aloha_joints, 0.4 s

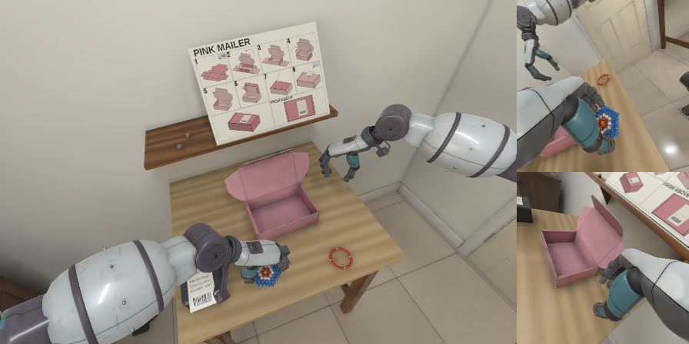R joints 93 59 -63 100 85 -61 -3, 759 -270 929, -7 6 -100, 77 64 -2, 46, tips 21 25 153, 30 91 154, 6 91 154. L joints 129 53 -118 123 101 -36 -28, 555 82 875, 0 0 -100, -6 100 0, 76, tips 21 -10 153, 30 -106 155, 6 -106 154. Torso joints 413. Base. Camera 293 122 1551, 68 -16 -71, -33 -94 -11
[2.247, 0.924, -2.052, 2.140, 1.771, -0.620, -0.493, 0.64, 0.021, -0.010, 0.153, 0.030, -0.106, 0.155, 0.006, -0.106, 0.154, 1.619, 1.037, -1.093, 1.741, 1.487, -1.058, -0.055, 0.39, 0.021, 0.025, 0.153, 0.030, 0.091, 0.154, 0.006, 0.091, 0.154, 0.413, 0.000, 0.000, 0.000]

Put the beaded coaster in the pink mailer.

[2.222, 0.919, -1.951, 1.926, 2.003, -0.760, -0.757, 0.51, 0.022, -0.022, 0.153, 0.030, -0.098, 0.154, 0.006, -0.102, 0.154, 1.623, 1.039, -1.091, 1.746, 1.487, -1.062, -0.052, 0.39, 0.021, 0.025, 0.153, 0.030, 0.092, 0.154, 0.006, 0.091, 0.154, 0.411, 0.000, 0.000, 0.000]
